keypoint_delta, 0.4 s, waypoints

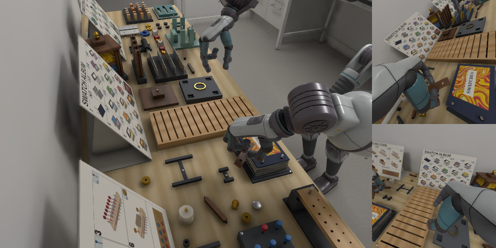R 107 477 831, 12 91 -41, -96 0 -28, 27, tips 21 25 153, 22 91 155, 9 54 93. L 156 559 482, -1 100 -2, 89 0 -45, 6, tips 24 -38 133, 27 -73 135, 9 -55 81. Base. Camera 650, 0 67 74, 100 1 0

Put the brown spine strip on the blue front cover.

R500500500504500502495500499t500500500i500499500m500500500 L543505505491501500511501506t501496498i500502499m500501501 B500500500
